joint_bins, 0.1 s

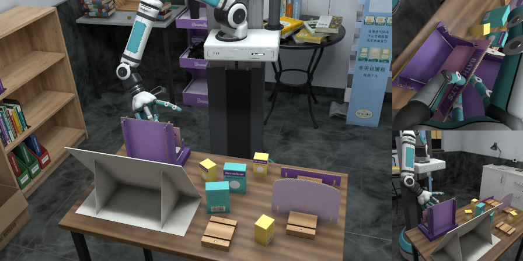R joints 45 48 102 54 53 -74, 531 -240 156, 39 52 -76, 92 -31 26, 32, tips 0 13 131, 110 -36 130, 14 24 149, -18 25 152, -35 -11 147. Torso joints 761. Base. Camera 1863 261 1035, -81 -21 -54, -21 98 -6

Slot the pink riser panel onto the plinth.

128 133 126 130 126 125 27 128 128 128 128 128 128 128 128 128 128 128 128 128 128 128 128 128 128 128
